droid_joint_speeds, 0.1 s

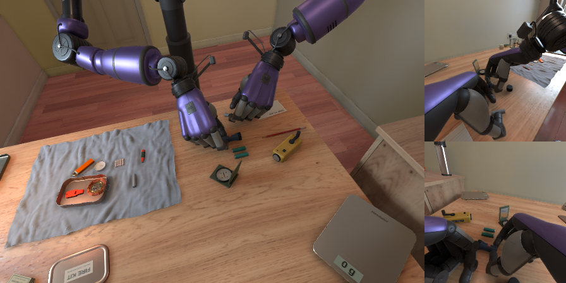R joints 46 -3 -88 88 15 -57 83, 497 379 6, -18 42 -89, 92 40 0, 6, tips 30 59 195, 31 103 198, 11 79 109, -18 74 98, -39 73 89. L joints -47 84 -18 137 -36 -31 137, 354 369 27, 8 -53 -84, -99 -15 0, 18, tips 29 -51 195, 29 -115 198, 11 -76 129, -17 -70 116, -38 -69 104. Torso joints 604. Camera 1036 549 672, -60 -25 -76, -30 95 -7

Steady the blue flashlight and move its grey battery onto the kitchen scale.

[0.00, 0.00, 0.00, 0.00, 0.00, 0.00, 0.00, 1.00, 0.000, 0.000, 0.000, 0.000, 0.000, 0.000, 0.000, 0.000, 0.000, 0.000, 0.000, 0.000, 0.000, 0.000, 0.000, 0.25, -0.12, -0.19, 0.02, 0.34, -0.06, -0.46, 0.91, 0.000, -0.039, 0.000, 0.001, 0.033, 0.002, 0.000, 0.000, 0.000, 0.000, 0.000, 0.000, 0.000, 0.000, 0.000, 0.000]
